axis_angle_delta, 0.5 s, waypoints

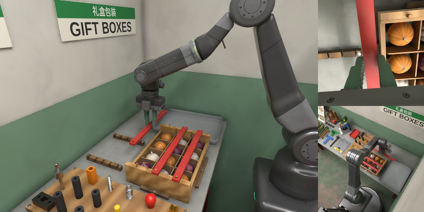R 597 -10 108, 1 0 -100, -100 4 -1, 21. Base. Camera 291 637 499, 35 -85 -40, -92 -38 0

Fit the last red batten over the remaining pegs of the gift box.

position: -5.9 8.2 0.1; rotation: 0.79 0.61 0.06 0.3; gripper: 0.0
base: 0.0 0.0 0.0
